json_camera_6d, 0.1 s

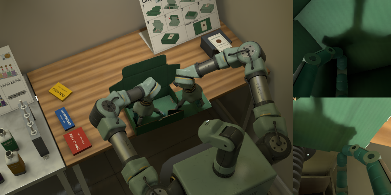R 234 30 1745, 32 49 81, 89 -44 -8, 73, tips 0 -117 122, 8 4 147, -7 4 147. L -32 108 1728, -19 61 77, 93 -13 33, 72, tips 0 117 123, 7 -3 146, -6 -4 146. Base. Camera 2262, -4 -60 -80
{"right": {"position": [0.234, 0.030, 1.745], "rotation": [-0.322, -0.751, 0.577, 0.893, -0.444, -0.080], "gripper": 0.073, "thumb": [0.000, -0.117, 0.122], "index": [0.008, 0.004, 0.147], "middle": [-0.007, 0.004, 0.147]}, "left": {"position": [-0.032, 0.108, 1.728], "rotation": [-0.308, -0.777, 0.548, 0.933, -0.134, 0.334], "gripper": 0.072, "thumb": [0.000, 0.117, 0.123], "index": [0.007, -0.003, 0.146], "middle": [-0.006, -0.004, 0.146]}, "base": [0.000, 0.000, 0.000]}

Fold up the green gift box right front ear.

{"right": {"position": [0.275, 0.026, 1.726], "rotation": [-0.005, -0.800, 0.600, 0.949, -0.192, -0.248], "gripper": 0.073, "thumb": [0.000, -0.117, 0.123], "index": [0.007, 0.003, 0.147], "middle": [-0.007, 0.004, 0.147]}, "left": {"position": [-0.032, 0.115, 1.735], "rotation": [-0.310, -0.775, 0.552, 0.925, -0.112, 0.362], "gripper": 0.070, "thumb": [0.000, 0.116, 0.124], "index": [0.006, -0.003, 0.145], "middle": [-0.007, 0.001, 0.146]}, "base": [0.000, 0.000, 0.000]}
